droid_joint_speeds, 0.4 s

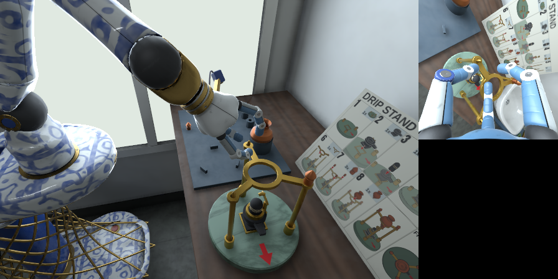R joints 7 19 -33 103 59 42 -20, 584 -222 252, 66 6 -75, 45 -83 34, 39, tips 0 -28 146, 24 14 146, -23 13 146. Torso joints 496. Base. Camera 430 -582 574, 15 75 -64, 98 -20 -1

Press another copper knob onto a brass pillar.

[-0.11, -0.38, 0.19, 0.65, 0.10, -0.15, -0.52, 0.73, 0.000, 0.000, 0.000, 0.000, 0.000, 0.000, 0.000, 0.000, 0.000, 0.000, 0.000, 0.000, 0.000]
